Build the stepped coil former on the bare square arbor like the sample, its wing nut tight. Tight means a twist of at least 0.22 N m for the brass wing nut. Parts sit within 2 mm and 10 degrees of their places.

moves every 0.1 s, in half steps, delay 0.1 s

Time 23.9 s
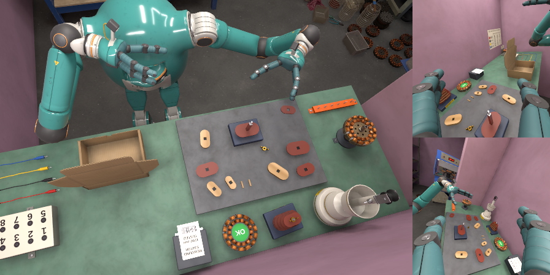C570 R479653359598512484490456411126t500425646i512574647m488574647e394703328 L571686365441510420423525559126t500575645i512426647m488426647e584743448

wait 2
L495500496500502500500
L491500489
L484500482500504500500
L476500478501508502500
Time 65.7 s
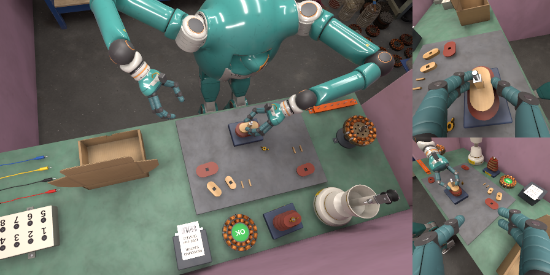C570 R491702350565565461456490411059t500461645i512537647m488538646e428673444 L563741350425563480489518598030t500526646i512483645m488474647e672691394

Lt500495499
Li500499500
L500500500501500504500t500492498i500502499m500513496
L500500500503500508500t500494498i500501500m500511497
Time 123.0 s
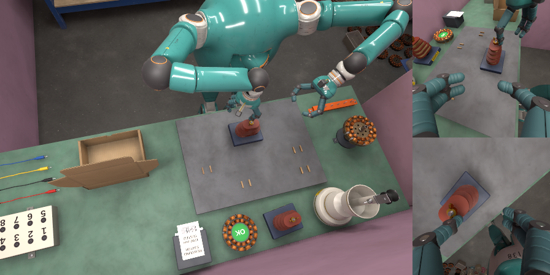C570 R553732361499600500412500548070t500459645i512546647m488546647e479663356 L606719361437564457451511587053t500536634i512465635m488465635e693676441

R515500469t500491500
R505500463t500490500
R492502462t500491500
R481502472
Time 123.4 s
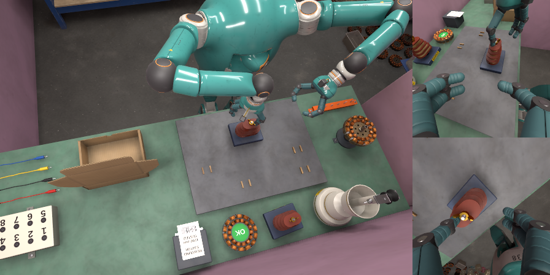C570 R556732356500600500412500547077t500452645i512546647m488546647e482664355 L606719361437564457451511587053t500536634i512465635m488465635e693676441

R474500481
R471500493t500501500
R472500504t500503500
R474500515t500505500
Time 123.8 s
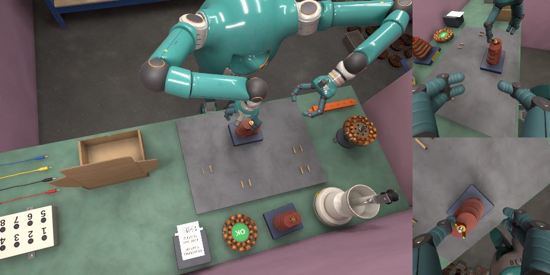C570 R551732352500600500412500548083t500446645i512546647m488546647e477666356 L606719361437564457451511587053t500536634i512465635m488465635e693676441

R478500521t500506501
R489500527t500507501
R498500530t500507501
R510500529t500507500e513488501
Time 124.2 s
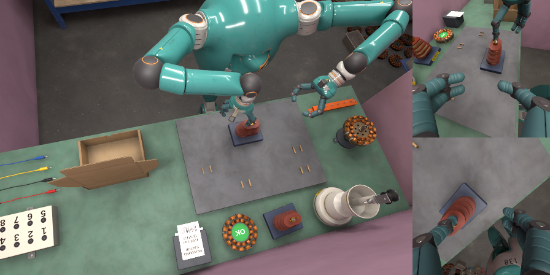C570 R547732357500600499412500548080t500449646i512546647m488546647e473666358 L606719361437564457451511587053t500536634i512465635m488465635e693676441

R519500528t500507500
R526502519
R531502511t500502500
R532502498t500499500
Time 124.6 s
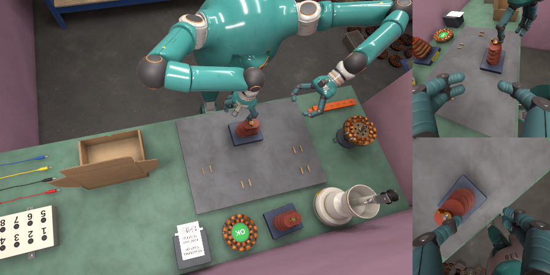C570 R550732361500600499413500549071t500458646i512546647m488546647e476664358 L606719361437564457452511587053t500536634i512465635m488465635e693677441

R529500490t500496500
R522496493t500494500
R515490497t500491500
R509478499t500491500
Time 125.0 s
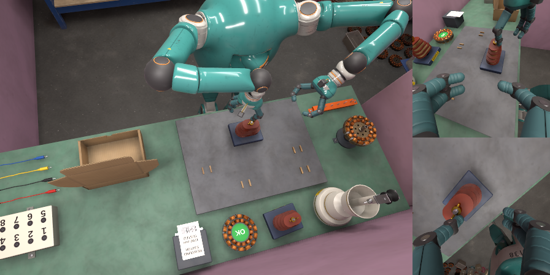C570 R555732361500600500412500548070t500459645i512546647m488546647e481664356 L606719361437564457451511587053t500536634i512465635m488465635e693677441

R506470498t500491500
R504478499
Rt500498500
Rt500502500
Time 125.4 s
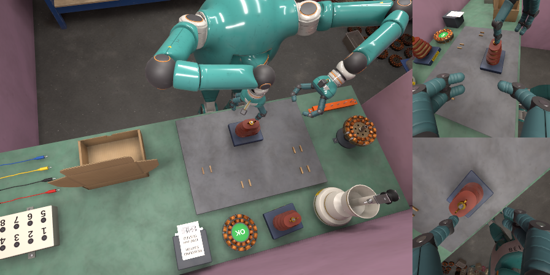C570 R556727361500600500412500548079t500450645i512546647m488546647e482662356 L606719361437564457452511587053t500536634i512465635m488465635e693677441

hold
R501500497t500505499i500496497m500496497
R508498487t500510493i500488487m500488487
R520498475t500511489i500487485m500487485
R526500466t500512486i500489488m500489488
R526504464500494500500t500510490i500490495m500490495
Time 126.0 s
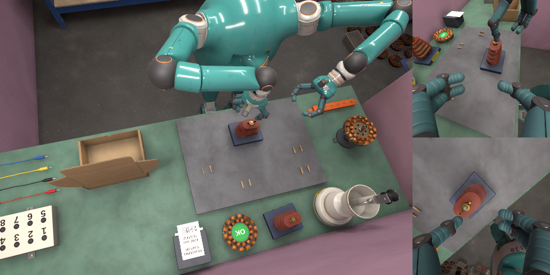C570 R558727358500600500412500548057t500461639i512534636m488534636e484662356 L606719361437564457451511587053t500536634i512465635m488465635e693677441

R522504469500468500500i500490498m500490498e524510489
R520502475501442502500t500504498i500487499m500487499e520512490
R512500485500428500500t500504500i500489500m500489500e513512491
R504504495501426502500t500505500i500495500m500495500
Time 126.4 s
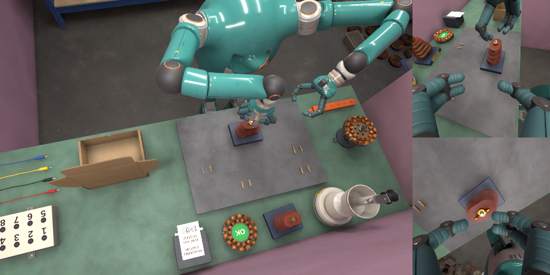C570 R563727351499600500404499527034t500471629i512522631m488522631e489664353 L606718361437564456452511587053t500536634i512465635m488465635e693676441

R500498500500426500500t500508500i500497500m500497500
R498500501500426500500t500508500
R498500501500424500500t500504500
R500500500500424500500t500504500i500499500m500499500
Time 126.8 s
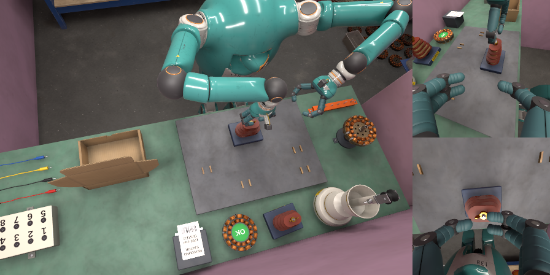C570 R564728351499600501404499473020t500479629i512516631m488516631e489668352 L606719361437564457451511587053t500536634i512465635m488465635e693677441

R500500500500426500500t500500499e502510496
R500500500500426500500t500503498i500496498m500496498
R500504500500426500500t500501500i500499500m500499500
R500512500501426502500t500504499i500497499m500497499
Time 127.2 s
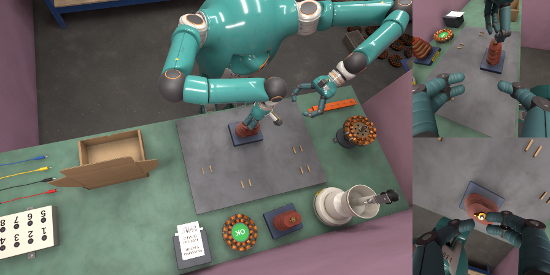C570 R564727351499600500433499426016t500482629i512515630m488515630e489671351 L606719361437564457452511587053t500536634i512465635m488465635e693676441

R500516500500426500500t500501501i500502501m500502501e501516494
R500516500500430500500t500501501e499514496
R500510500500456500500
hold
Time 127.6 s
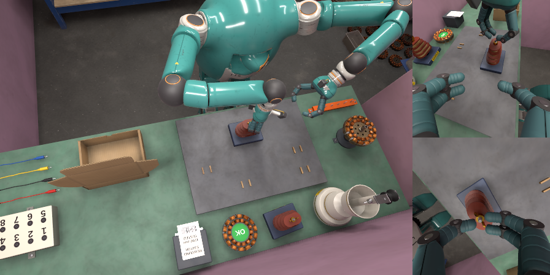C570 R564730351498600500481500402013t500484629i512514630m488514630e490675349 L606719361437564457451511587053t500536634i512465635m488465635e693676441

R500500500500498500500
hold
R500502500
R502508503502496499500
R503516505501490497500
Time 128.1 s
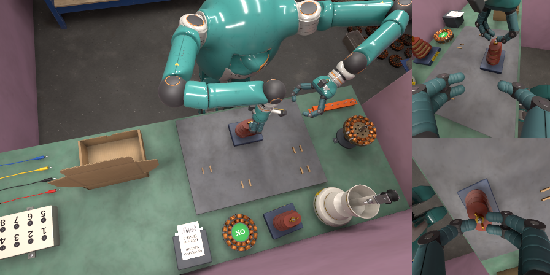C570 R564731351498600500488500401014t500484629i512515631m488515631e490675349 L606719361437564457451511587053t500536634i512465635m488465635e693676441

R502520503
R500520500499504498500
R499514498500536500500
R498504497500570500500
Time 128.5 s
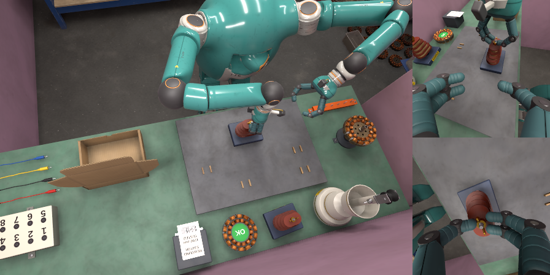C570 R564735352500600500491500400014t500484629i512515631m488515631e489678348 L606719361437564457451511587053t500536634i512465635m488465635e693676441

R498500497500586500500e499482506
R498500497500588500500
R498500497500588500500
R498500497502588499500m500499500
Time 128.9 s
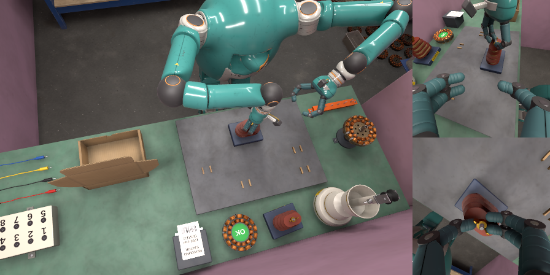C570 R564735351499600500438500421015t500483630i512515631m488516631e489675349 L606719361437564457452511587053t500536634i512465635m488465635e693677441

R496500498502588499500
R494500499500584500500e495480508
R497500499500564500500
R497500499500540500500t500502499m500497499
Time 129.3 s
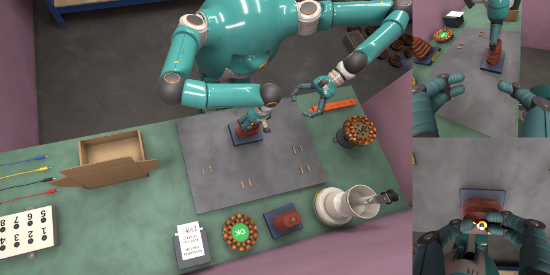C570 R563735350500600500404500474017t500482630i512515631m488517632e488672350 L606719361437564457452511587053t500536634i512465635m488465635e693677441

R497500499500520500500t500503498m500496498
Rm500495498
Rt500505498m500494498
Rt500504498i500499500m500496498
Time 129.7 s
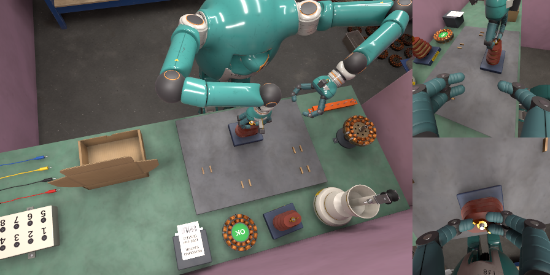C570 R563735350500600500400500491019t500481631i512515631m488518632e488671351 L606719361437564457451511587053t500536634i512465635m488465635e693677441

R500500500500500500500t500503498m500497498
R500500500500488500500t500501500m500499500
R500498500500478500500t500499500i500501500m500501500
R498478501499482498500t500497500i500503500m500503500
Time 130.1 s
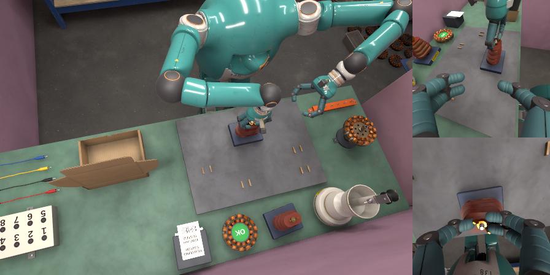C570 R563735350500600500401500484018t500481630i512514630m488518632e488671351 L606719361437564457451511587053t500536634i512465635m488465635e693677441

R491458501498494497500t500496500i500505500m500504500
R461448509491500489500t500495500i500506500m500505500
R429450515484500482500t500489501i500513500m500511500
R407454518477500477500t500487504i500520509m500517508
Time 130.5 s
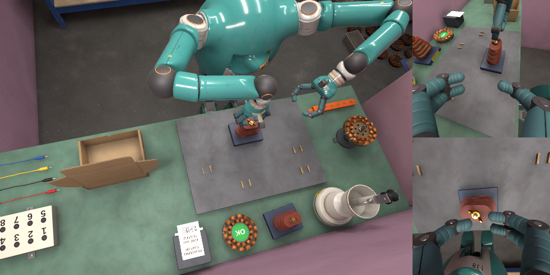C570 R557727351505600495403504478028t500476631i512520631m488523632e482669353 L606719361437564457452511587053t500536634i512465635m488465635e693677441

R398460519476500475500t500484512i500520515m500518514
R401464520478500474500t500482513i500520513m500514511
R407468518479500475500i500512507m500508506
R428476514484500482500m500506503
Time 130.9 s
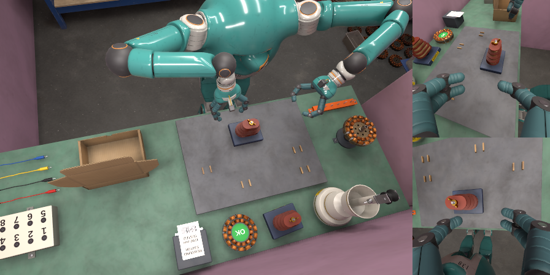C570 R537718355525595479405519476072t500455643i512545645m488543645e451669370 L606719361437564457452511587053t500536634i512465635m488465635e693677441

R451482508491500489500
R476492504497500495500
hold
Rt500499500
